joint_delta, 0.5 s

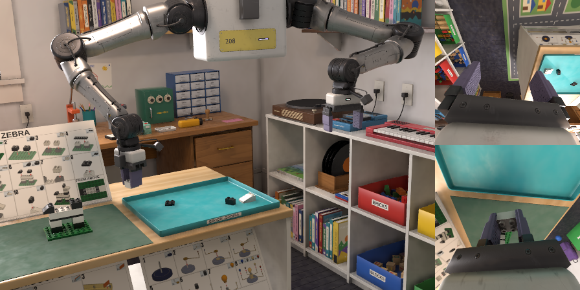R joints -14 78 -37 113 51 -51 103, 242 -458 902, 0 0 -100, 89 45 1, 30. L joints 67 48 -95 121 65 -80 76, 393 192 1039, 0 0 -100, 0 -100 0, 94. Torso joints 537. Base. Camera 1779 -664 1379, -93 29 -24, 31 95 -4

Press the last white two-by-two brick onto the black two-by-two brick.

R488578516334747606360470
